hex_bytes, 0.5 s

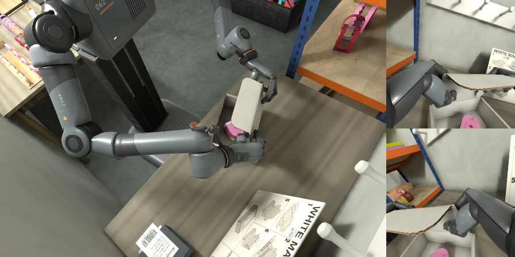R 96 714 348, 31 54 78, 93 1 -38, 3, tips 15 25 123, 23 43 122, 6 46 124, -14 43 56. L 126 708 475, -19 60 -78, -95 7 29, 7, tips 17 -33 120, 24 -56 123, 6 -58 121, -13 -40 64. Base. Camera 869, -13 87 47, 99 15 0

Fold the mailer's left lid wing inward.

800800800800800800FFF800800800800800800800800800800800800800800800800800800FFF7FF7AA7E97EE8A07D980088F7EA7FF7FF7CE800800800
